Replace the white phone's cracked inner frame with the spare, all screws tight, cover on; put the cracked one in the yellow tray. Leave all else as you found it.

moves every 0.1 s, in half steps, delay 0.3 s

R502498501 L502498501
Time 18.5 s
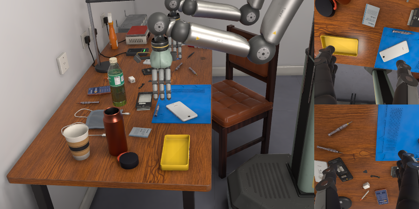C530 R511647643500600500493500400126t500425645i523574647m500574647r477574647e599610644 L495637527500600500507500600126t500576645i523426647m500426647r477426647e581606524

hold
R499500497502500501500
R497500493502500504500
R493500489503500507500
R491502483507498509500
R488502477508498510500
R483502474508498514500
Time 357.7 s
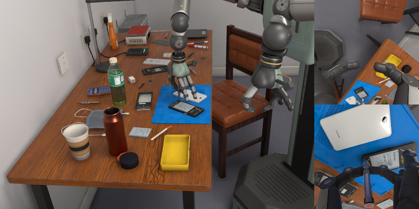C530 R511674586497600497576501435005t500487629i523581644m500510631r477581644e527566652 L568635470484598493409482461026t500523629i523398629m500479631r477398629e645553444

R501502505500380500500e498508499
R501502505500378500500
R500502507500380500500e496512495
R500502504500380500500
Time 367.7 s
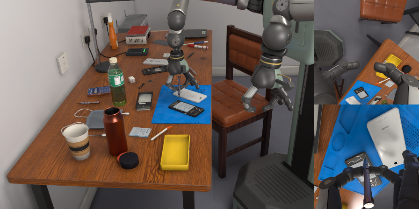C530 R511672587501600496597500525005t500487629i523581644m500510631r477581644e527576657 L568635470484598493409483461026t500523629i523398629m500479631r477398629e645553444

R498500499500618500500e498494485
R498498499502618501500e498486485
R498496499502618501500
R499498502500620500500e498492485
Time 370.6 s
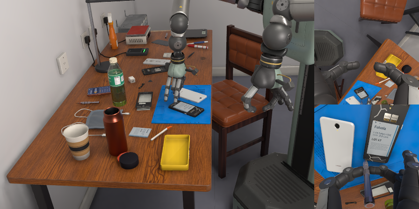C530 R510674586496600501477500403005t500487629i523581644m500510631r477581644e526569650 L568635470484598493409482461026t500523629i523398629m500479631r477398629e645553444

R505502503500380500500e500504507
R505502503500380500500
R504502505500380500500
R504502505500382500500
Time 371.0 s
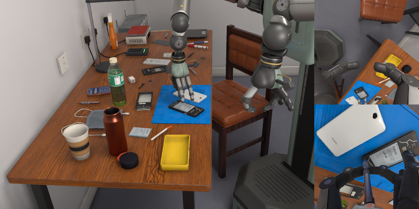C530 R511674586496600497560500420005t500487629i523581644m500510631r477581644e527567652 L568635470484598493409482461026t500523629i523398629m500479631r477398629e645553444

R504502505500380500500e500504500
R501502505500380500500
R501502505501380498500e496512500
R500502504501380498500
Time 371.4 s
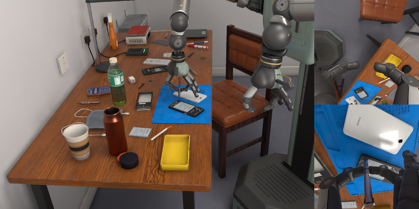C530 R512674586499600496600501508005t500487629i523581644m500510631r477581644e528566653 L568635470484598493409482461026t500523629i523398629m500479631r477398629e645553444

R500502504498382499500e496510495
R500502504498380499500e496514495
R500502504500380500500e495512492
R498502503500380500500
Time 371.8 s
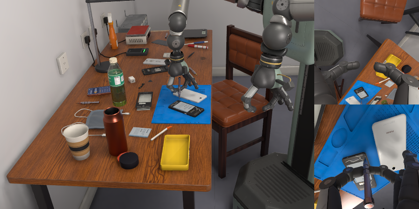C530 R511674587503600498557500582005t500487629i523581644m500510630r477581644e527567652 L568635470484598493409482461026t500523629i523398629m500479631r477398629e645553444

R496502502500378500500e495504485
R497502501500380500500
R497502501500380500500
R499502502500382500500
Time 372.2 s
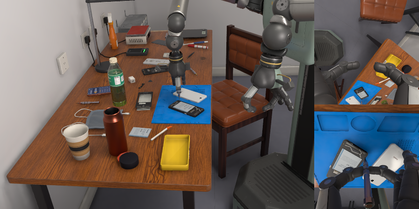C530 R511674588503600501471500596005t500487629i523581644m500510631r477581644e526568650 L568635470484598493409482461026t500523629i523398629m500479631r477398629e645553444

R500502500500390500500
R500502500500430500500
R499502502500474500500
R501502503
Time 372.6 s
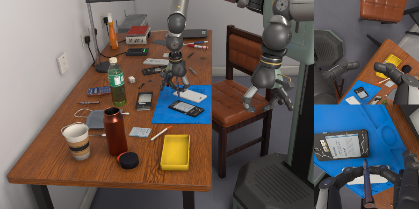C530 R510674588501600503412499548005t500487629i523581644m500510630r477581644e527565647 L568635470484598493409482461026t500523629i523398629m500479631r477398629e645553444

hold
R502500501
R502494501
R501486503500510500500
